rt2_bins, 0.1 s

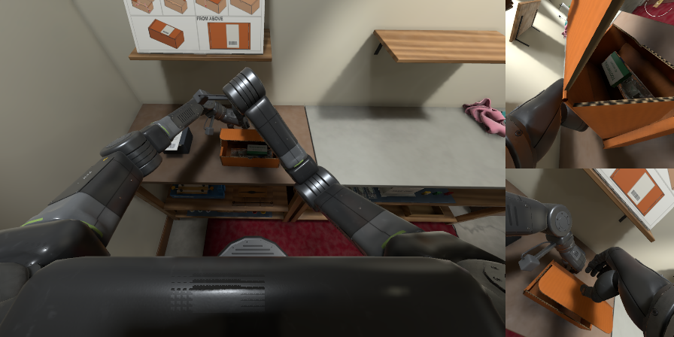R 515 41 1001, 10 1 -100, 99 6 10, 26, tips 15 26 124, 21 67 125, 4 67 126, -12 68 121, -28 70 110. L 617 61 827, 23 -9 -97, -4 99 -10, 14, tips 15 -32 124, 21 -61 125, 4 -61 126, -12 -62 122, -28 -64 109. Base. Head 0 58. Camera 69 1 1410, 51 0 -86, 0 -100 0

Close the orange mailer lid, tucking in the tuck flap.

0 126 128 121 128 130 129 170 128 128 128 128 128 128 128 128 128 128 129 128 128 130 128 127 128 128 128 128 127 219 128 128 128 128 128 128 128 128 128 128 128 128 128 128 128 128 128 128 128 128
